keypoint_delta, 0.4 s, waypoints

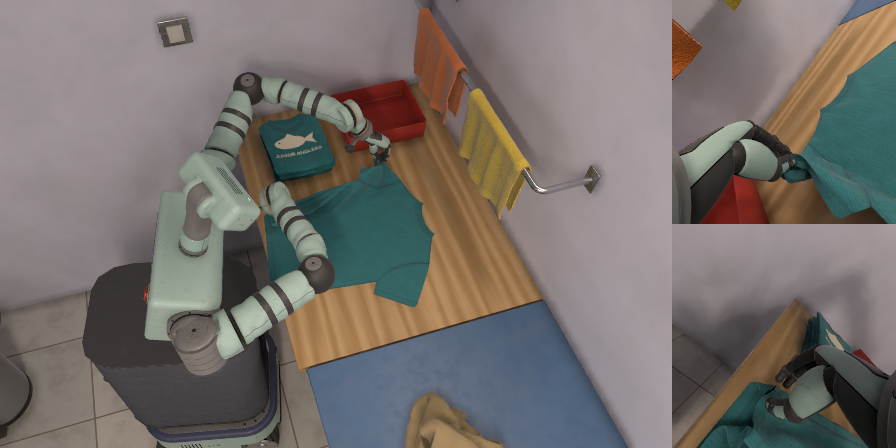R -196 1434 1060, 0 100 0, -18 0 98, 22, tips 13 23 103, 18 57 104, 3 59 105. L 125 1358 1193, 0 100 0, -100 0 -8, 0, tips 18 -44 101, 18 -51 107, 4 -35 99. Base. Camera 2265, 0 82 57, 100 0 0

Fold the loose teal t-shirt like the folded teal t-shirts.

R501504501501499496499499505t499497501i500501501m500498501 L500500500t501471477i497532482m500502498 B500500500
